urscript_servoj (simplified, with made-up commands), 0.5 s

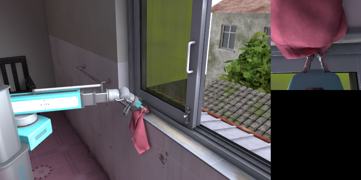R joints 64 48 48 18 -46 -26, 399 -620 939, 51 -53 -68, 71 70 -1, 4. Torso joints 571. Camera -899 -886 1555, 91 23 -34, 24 -97 -1
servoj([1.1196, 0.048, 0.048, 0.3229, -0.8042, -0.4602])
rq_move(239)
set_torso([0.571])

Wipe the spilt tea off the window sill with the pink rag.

servoj([1.0702, 0.054, 0.054, 0.2882, -0.8080, -0.3996])
rq_move(255)
set_torso([0.572])
